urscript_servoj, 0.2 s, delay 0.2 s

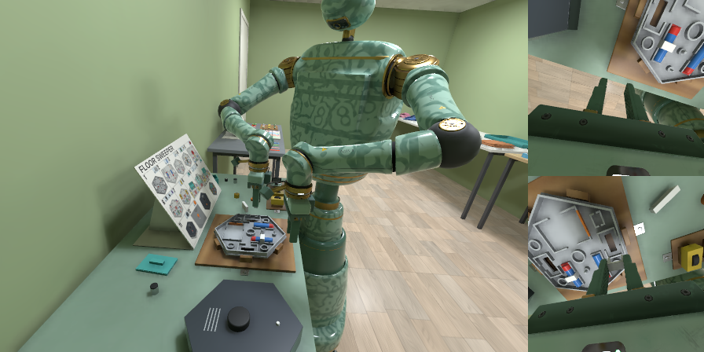R joints 61 20 -94 99 88 -98 -19, 351 -44 105, -1 -1 -100, -75 -66 1, 24. L joints 66 40 -93 102 91 -90 57, 402 179 122, 0 0 -100, -58 -82 0, 29. Torso joints 454. Base. Camera 827 537 512, -60 -70 -38, -77 63 6
servoj([1.0620, 0.3449, -1.6363, 1.7314, 1.5377, -1.7118, -0.3262]) # right
rq_move(199) # right
servoj([1.1441, 0.6971, -1.6176, 1.7834, 1.5929, -1.5694, 0.9997]) # left
rq_move(187) # left
set_torso([0.454])
set_base([0.000, 0.000, 0.0000])

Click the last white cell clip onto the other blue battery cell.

servoj([1.0061, 0.1551, -1.6448, 1.4913, 1.4657, -1.6462, -0.5025]) # right
rq_move(255) # right
set_base([0.000, 0.000, 0.0001])
